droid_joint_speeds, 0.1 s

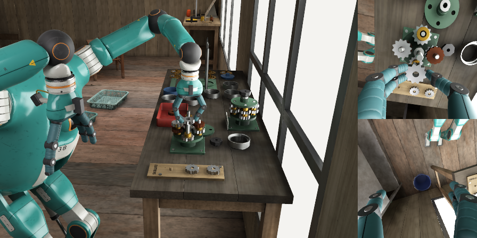R joints 122 98 -64 120 118 -104 -35, 387 -299 247, 1 1 -100, 0 100 1, 126, tips 0 -75 146, 12 74 147, -12 74 147. L joints 140 73 -109 105 -67 76 76, 504 218 136, 0 1 -100, 91 41 0, 34, tips 0 25 145, 12 -26 146, -12 -28 146. Torso joints 387. Base. Camera 841 -865 633, -30 86 -41, 94 33 1

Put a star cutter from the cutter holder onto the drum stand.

[0.00, 0.00, 0.00, 0.00, 0.00, 0.00, -0.01, 0.00, 0.000, 0.000, 0.000, 0.000, 0.000, 0.000, 0.000, 0.000, 0.000, -0.14, -0.04, -0.02, 0.07, -0.12, -0.16, 0.08, 0.84, 0.000, 0.000, 0.000, 0.000, 0.000, 0.000, 0.000, 0.000, 0.000, 0.000, 0.000, 0.000, 0.00]
